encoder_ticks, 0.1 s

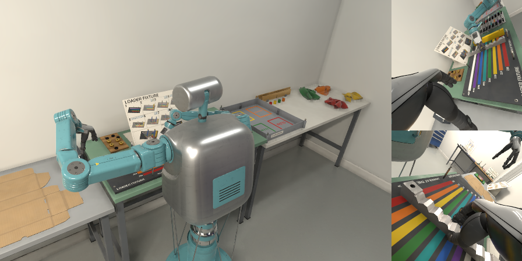R joints 75 26 -75 96 89 -65 -35, 446 -4 31, 0 -1 -100, -13 99 -1, 16, tips 15 30 124, 24 61 125, 6 61 125. L joints 91 95 -62 109 115 -76 -29, 400 418 228, 0 0 -100, -71 71 0, 96, tips 15 12 123, 21 -106 124, 4 -106 125. Torso joints 274. Base. Camera -765 658 970, 69 -51 -50, -57 -82 5
2898,2342,1200,3137,3064,1305,1645,16,15,30,124,24,61,125,6,61,125,3081,3130,1342,3284,3361,1182,1713,96,15,12,123,21,-106,124,4,-106,125,274,0,0,2048

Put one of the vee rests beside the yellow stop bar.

2928,2353,1220,3169,3079,1278,1686,1,18,55,115,22,50,121,5,49,120,3081,3131,1342,3286,3362,1183,1713,96,15,12,123,21,-106,124,4,-106,125,274,0,0,2048
